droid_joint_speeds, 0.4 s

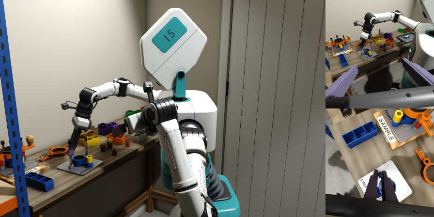R joints 100 30 -89 101 -96 82 52, 526 -74 928, 33 12 -94, 33 -94 0, 11. L joints 4 68 63 131 -37 91 3, 237 232 1148, 32 -83 -46, -89 -43 16, 128. Torso joints 269. Base. Camera 199 1270 1515, -5 -96 -28, -100 5 0

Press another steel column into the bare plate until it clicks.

[-0.04, 0.01, -0.03, 0.02, -0.06, -0.05, 0.01, 1.00, 0.00, 0.00, 0.00, 0.00, 0.00, 0.00, 0.00, 0.00, 0.000, 0.000, 0.000, 0.000]
